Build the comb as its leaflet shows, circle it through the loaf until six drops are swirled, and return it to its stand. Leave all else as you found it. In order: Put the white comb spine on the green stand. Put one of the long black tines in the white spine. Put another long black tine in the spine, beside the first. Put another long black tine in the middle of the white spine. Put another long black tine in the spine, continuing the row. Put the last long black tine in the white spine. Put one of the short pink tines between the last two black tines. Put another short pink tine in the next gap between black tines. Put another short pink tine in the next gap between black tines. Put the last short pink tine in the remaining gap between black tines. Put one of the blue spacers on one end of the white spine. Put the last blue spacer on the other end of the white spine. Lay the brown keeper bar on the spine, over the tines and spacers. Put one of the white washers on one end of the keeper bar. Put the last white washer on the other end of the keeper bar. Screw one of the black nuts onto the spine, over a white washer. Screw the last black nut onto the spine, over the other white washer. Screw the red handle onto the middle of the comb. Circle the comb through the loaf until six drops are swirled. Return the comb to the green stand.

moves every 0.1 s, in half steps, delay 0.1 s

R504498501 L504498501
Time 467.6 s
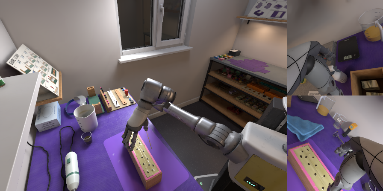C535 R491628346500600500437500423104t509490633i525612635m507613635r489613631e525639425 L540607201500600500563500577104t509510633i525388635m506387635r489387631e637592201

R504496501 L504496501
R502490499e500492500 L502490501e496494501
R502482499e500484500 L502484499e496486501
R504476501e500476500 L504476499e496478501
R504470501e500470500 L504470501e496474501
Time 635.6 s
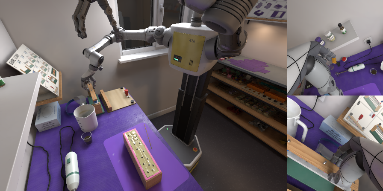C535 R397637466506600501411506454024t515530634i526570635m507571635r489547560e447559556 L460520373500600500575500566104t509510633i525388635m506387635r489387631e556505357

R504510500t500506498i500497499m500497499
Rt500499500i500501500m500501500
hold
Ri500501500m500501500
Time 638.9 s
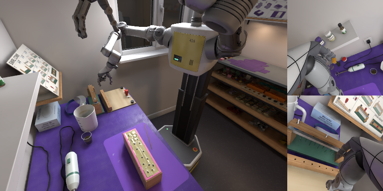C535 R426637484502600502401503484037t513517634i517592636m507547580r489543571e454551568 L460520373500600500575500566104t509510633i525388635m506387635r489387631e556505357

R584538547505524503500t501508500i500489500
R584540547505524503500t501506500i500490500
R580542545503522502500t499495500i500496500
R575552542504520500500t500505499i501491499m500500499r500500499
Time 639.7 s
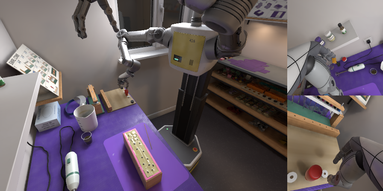C535 R455658501501600505401500511019t515526634i516575635m507547580r489544571e457569570 L460520373500600500575500566104t509510633i525388635m506387635r489387631e556505357

Rt500498500i500501500m500500501r499500500
Rt499493502m500500502r500500502
Rt498490503r500500502
R502500497
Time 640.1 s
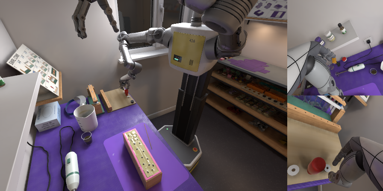C535 R456660502500600505401500512014t515529633i517572635m507547580r489543571e457570569 L460520373500600500575500566104t509510633i525388635m506387635r489387631e556505357

R499508493
R498516487
R499518490
R500516496
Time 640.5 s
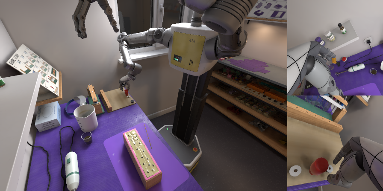C535 R456663500501600505401500512017t515527634i517574635m507547580r489544571e456574568 L460520373500600500575500566104t509510633i525388635m506387635r489387631e556505357

R503510499
hold
hold
Rt501504500
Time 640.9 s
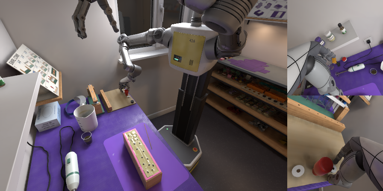C535 R455665500500600505401500512017t515527634i517574635m507547580r489544571e457575568 L460520373500600500575500566104t509510633i525388635m506387635r489387631e556505357

Rt501506500i499497501
Rt501506500i500493501
Rt501505500i500496500
Rt501504500i501494500
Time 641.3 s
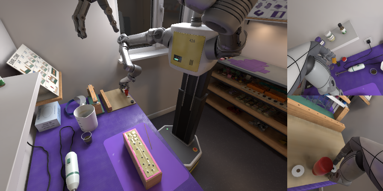C535 R455665500500600505401500512008t516533634i517569636m507547580r489544571e457575568 L460520373500600500575500566104t509510633i525388635m506387635r489387631e556505357

Rt500502499i500495499
Rt500505498i501491498m500500497r500500498
Rt500506498r500500497
R503494499t501508498i501492498m500500496r500500497
